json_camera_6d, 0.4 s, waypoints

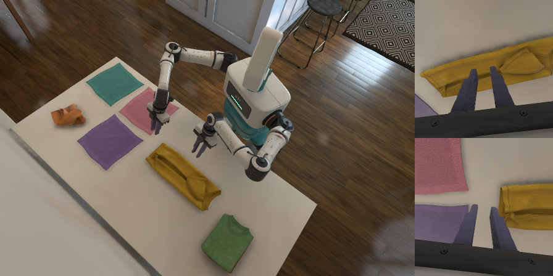R -287 -43 1377, -28 60 75, 66 69 -30, 25. L -58 79 1322, -36 65 67, 66 69 -30, 25. Base. Camera 2128, 9 -47 -88
{"right": {"position": [-0.287, -0.043, 1.377], "rotation": [0.694, -0.416, 0.587, 0.664, 0.686, -0.299], "gripper": 0.025}, "left": {"position": [-0.058, 0.079, 1.322], "rotation": [0.655, -0.335, 0.677, 0.662, 0.686, -0.302], "gripper": 0.025}, "base": [0.000, 0.000, 0.000]}

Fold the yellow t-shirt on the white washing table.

{"right": {"position": [-0.288, 0.064, 1.392], "rotation": [0.603, -0.539, 0.588, 0.780, 0.553, -0.293], "gripper": 0.046}, "left": {"position": [-0.058, 0.079, 1.322], "rotation": [0.655, -0.335, 0.677, 0.662, 0.686, -0.301], "gripper": 0.025}, "base": [0.000, 0.000, 0.000]}
